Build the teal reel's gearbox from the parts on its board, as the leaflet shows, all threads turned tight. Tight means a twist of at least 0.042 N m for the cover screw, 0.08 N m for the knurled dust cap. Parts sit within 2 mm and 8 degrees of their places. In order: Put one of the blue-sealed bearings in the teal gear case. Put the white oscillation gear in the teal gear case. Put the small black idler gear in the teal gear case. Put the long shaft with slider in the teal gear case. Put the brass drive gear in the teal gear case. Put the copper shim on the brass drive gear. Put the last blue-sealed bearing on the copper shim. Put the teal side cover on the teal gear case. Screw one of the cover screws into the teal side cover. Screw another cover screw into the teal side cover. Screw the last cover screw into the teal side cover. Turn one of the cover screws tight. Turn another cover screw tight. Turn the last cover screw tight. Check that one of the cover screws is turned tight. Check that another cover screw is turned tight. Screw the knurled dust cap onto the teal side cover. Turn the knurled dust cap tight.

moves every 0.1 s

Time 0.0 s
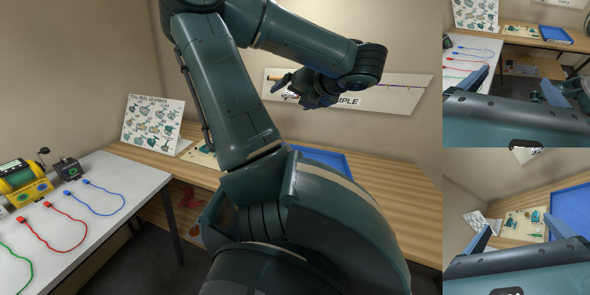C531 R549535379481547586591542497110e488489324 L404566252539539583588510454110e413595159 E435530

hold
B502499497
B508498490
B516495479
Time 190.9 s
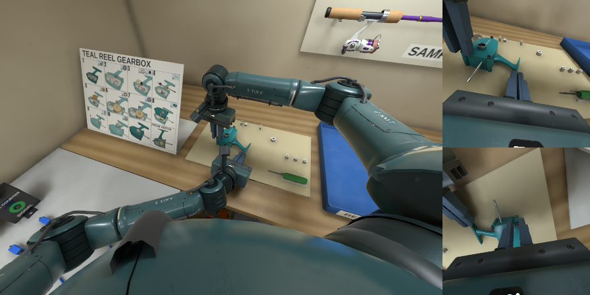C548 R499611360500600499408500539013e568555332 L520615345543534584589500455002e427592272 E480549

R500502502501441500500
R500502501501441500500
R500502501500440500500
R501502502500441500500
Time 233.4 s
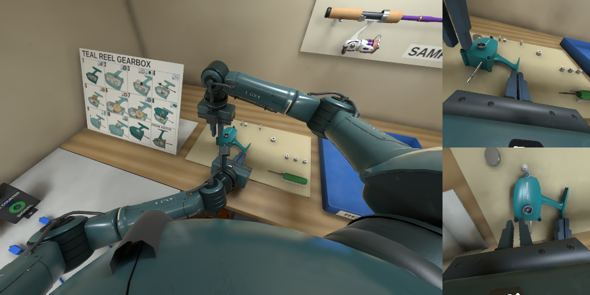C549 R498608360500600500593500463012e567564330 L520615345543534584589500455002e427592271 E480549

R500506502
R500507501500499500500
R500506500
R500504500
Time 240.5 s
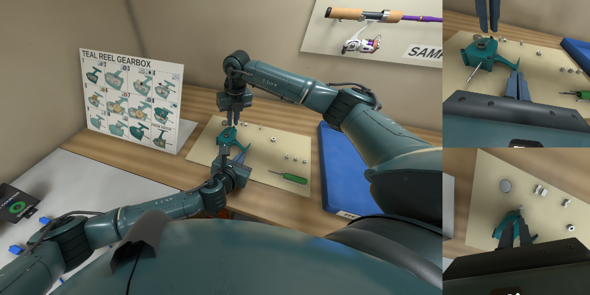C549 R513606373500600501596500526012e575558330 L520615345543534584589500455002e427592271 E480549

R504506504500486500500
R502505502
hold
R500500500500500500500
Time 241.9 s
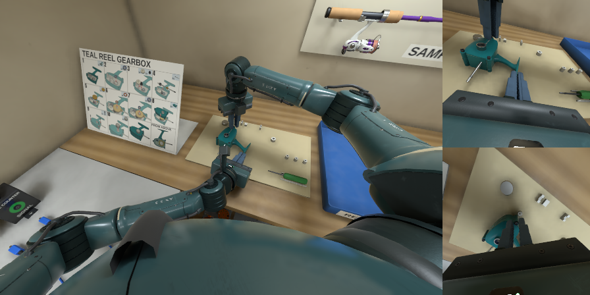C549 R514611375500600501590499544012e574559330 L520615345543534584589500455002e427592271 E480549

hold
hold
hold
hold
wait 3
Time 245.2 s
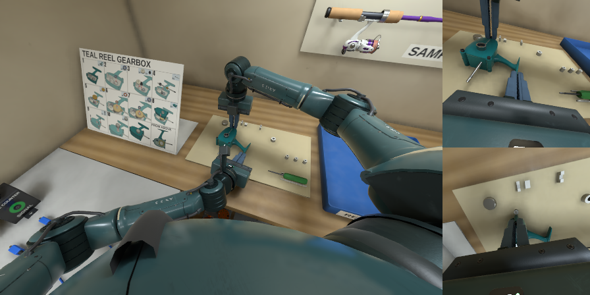C549 R514611375500600500593500464005e573562329 L520615345543534584589500455002e427592271 E480549

R500500500500483499500
hold
hold
hold
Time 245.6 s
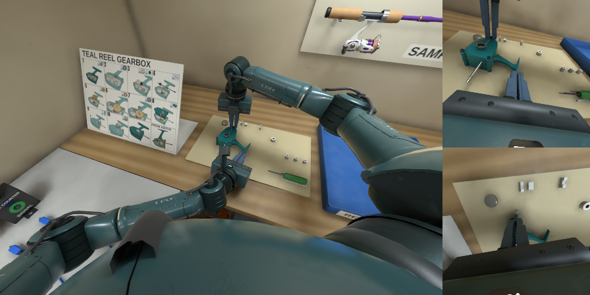C549 R514611375501600500598499478005e573561329 L520615345543534584589500455002e427592271 E480549

R500500500500500500510
R500500500500500501507
hold
hold
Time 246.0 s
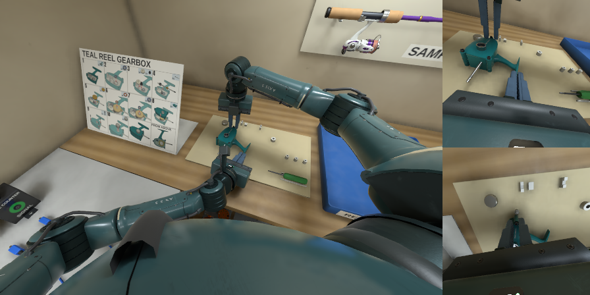C549 R514611375500600500598500478012e574561329 L520615345543534584589500455002e427592271 E480549

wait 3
R499496501500496500500
R499492502500491500503
R498491504500479500500
R497492506500466500504
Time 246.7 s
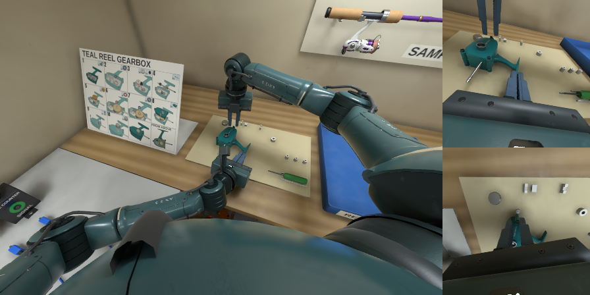C549 R514608376500600500600500494015e573560330 L520615345543534584589500455002e427592271 E480549

R495495508500456500500
R495498510500449500504
R494499511500445500500
R495500510500445499503
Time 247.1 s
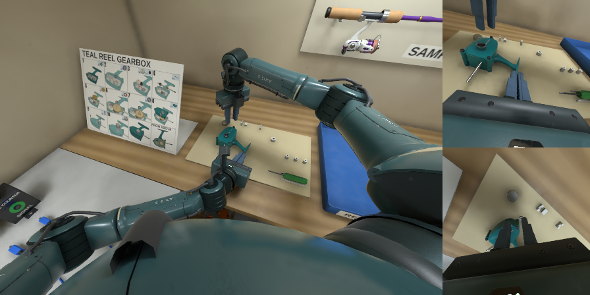C549 R512607380500600500579500561023e569556332 L520615345543534584589500455002e427592271 E480549

R494500510501444500500
R495500510500444500504
R495500511500445500500
R494500510500445500504
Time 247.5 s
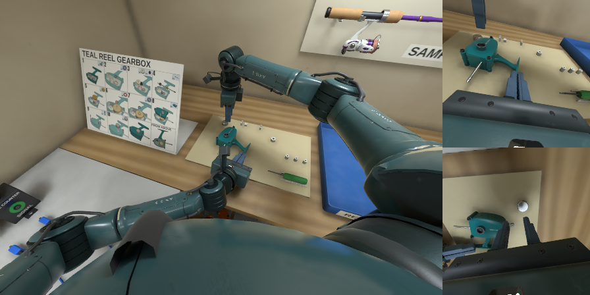C549 R509607384500600500519500598030e564554333 L520615345543534584589500455002e427592271 E480549

R495500510500444500500
R495500510501445500500
R495503509501451500500
R496507508500459499500
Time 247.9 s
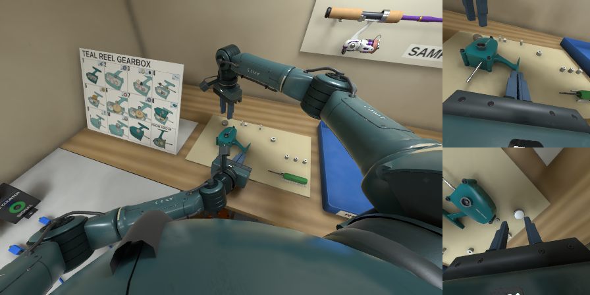C549 R507608388500600500436500577034e559552334 L520615345543534584589500455002e427592271 E480549

R498508505500473499500
R499508502500486500503
R500506501
hold
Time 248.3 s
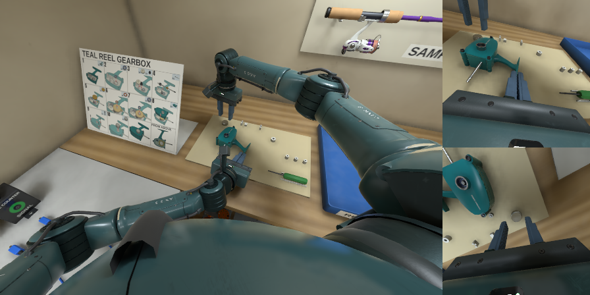C549 R506611390500600500418500557037e556553334 L520615345543534584589500455002e427592271 E480549

hold
hold
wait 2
R499504499500500500497
R499509499500500500496
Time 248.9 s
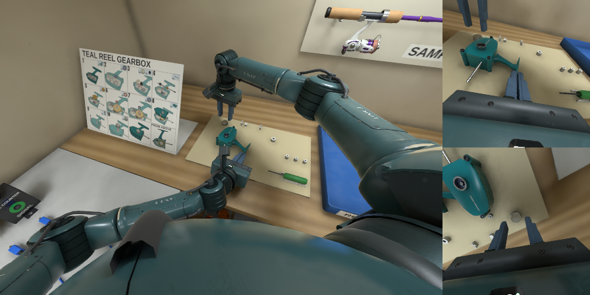C549 R506612390500600500418500558033e556553334 L520615345543534584589500455002e427592271 E480549

R499514499
R500517499
R499514499
R500508500
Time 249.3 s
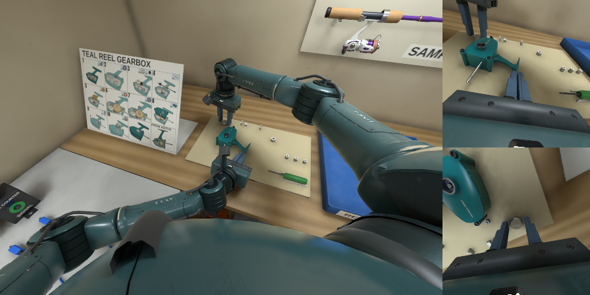C549 R506618389500600500418500558033e556556333 L520615345543534584589500455002e427592271 E480549

R500503500
hold
R500500500500500500495
hold
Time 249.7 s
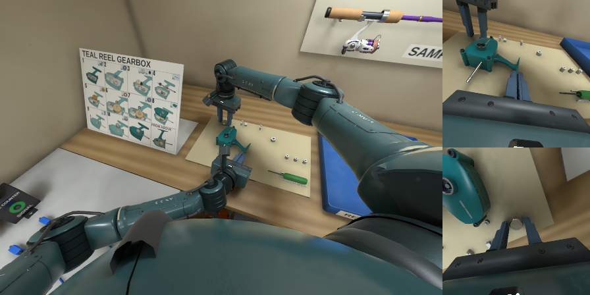C549 R506618389500600500418500558029e555556333 L520615345543534584589500455002e427592271 E480549

hold
R500500500500500500495
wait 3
R500500500500500500495
hold
hold
R500494500
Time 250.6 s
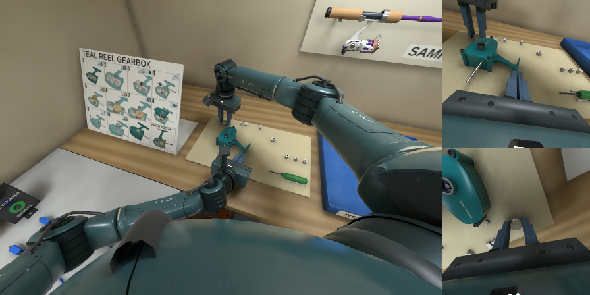C549 R506618389500600500418500558026e555556333 L520615345543534584589500455002e427592271 E480549

R500486500
R500476498500497500500
R500470495500492500500
R500473488500481500500
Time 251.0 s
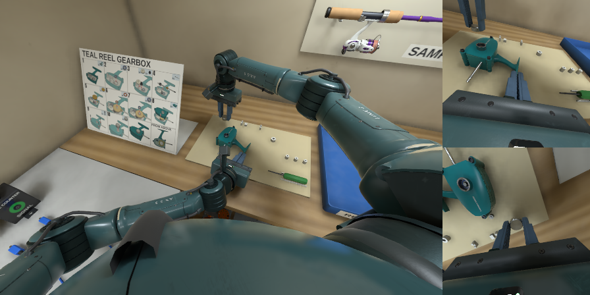C549 R506611389500600500416500555026e558552334 L520615345543534584589500455002e427592271 E480549

R501481480500469500500
R501490472500458499500
R502496468499450499500
R502499466499447499500
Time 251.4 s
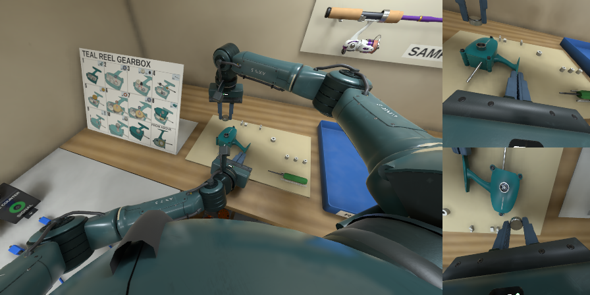C549 R506604378500600501400500497026e567550333 L520615345543534584589500455002e427592271 E480549

R501499466499447500500
R501501468499452500500
R501504473499459499500
R501506482499472499500
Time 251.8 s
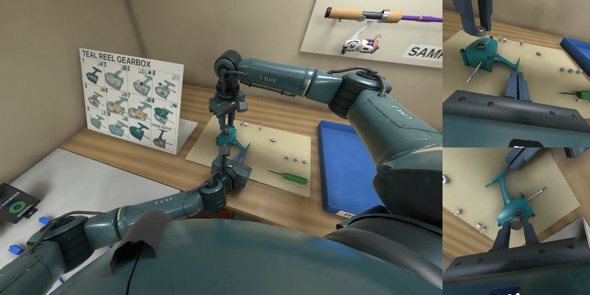C549 R507604364500600501426500433026e575550332 L520615345543534584589500455002e427592271 E480549

R500506491499485500500
R500504497
R500502499500499500500
hold
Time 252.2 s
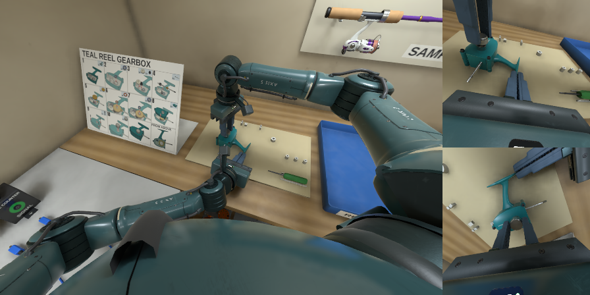C549 R507606362500600500436500423026e576551331 L520615345543534584589500455002e427592271 E480549

hold
hold
R499501501500498500500
R499503502500496500500
R500504502
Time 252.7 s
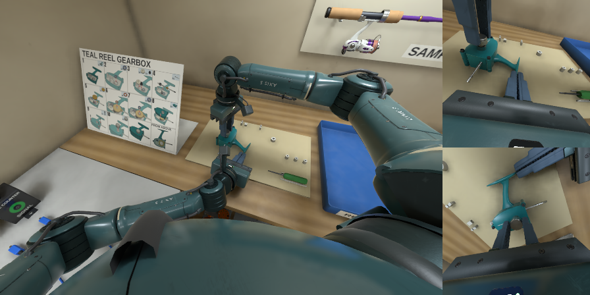C549 R507606362500600500438500421026e575551331 L520615345543534584589500455002e427592271 E480549

R500505501501499500500
R500506500
R500506500
R500500500
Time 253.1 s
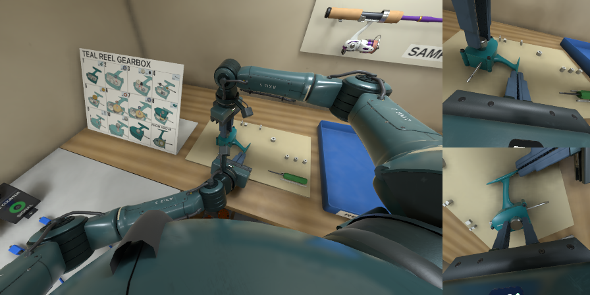C548 R506608362500600501439501421026e575552331 L520615345543534584589500455002e427592271 E480549

hold
hold
hold
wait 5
R501498500
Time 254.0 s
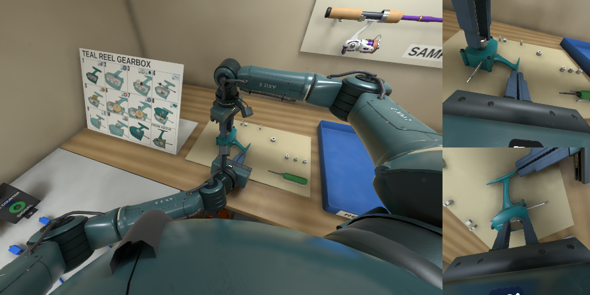C549 R507607362500600501439501421026e575552331 L520615345543534584589500455002e427592271 E480549

R501496500
R500495500
R499495500
hold
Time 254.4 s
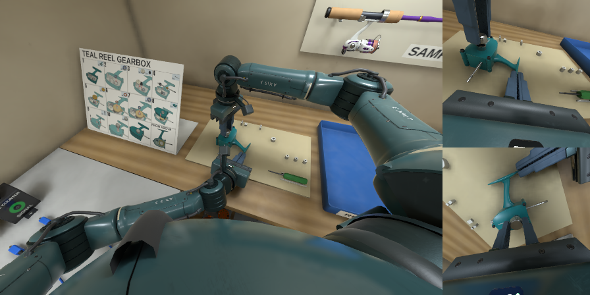C549 R507605362500600501439501421026e575551331 L520615345543534584589500455002e427592271 E480549

R500499500
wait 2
R500501500499499500500
R501502499
R501504499
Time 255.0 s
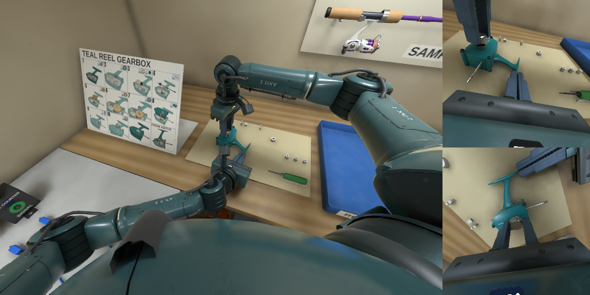C549 R507606362500600500440500420026e575551331 L520615345543534584589500455002e427592271 E480549

R500505500
R500505500
R500504500
R500504500
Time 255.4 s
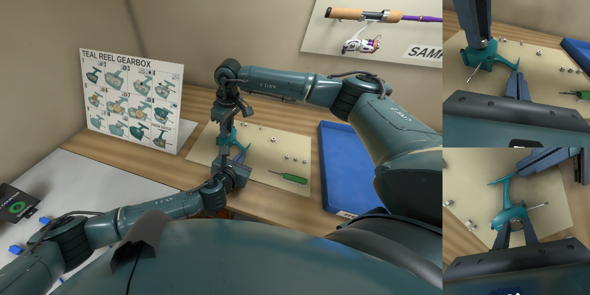C549 R507608362500600500440500420026e575552331 L520615345543534584589500455002e427592271 E480549

R500505500
R500505500
R500505500
R500500500 L500500500
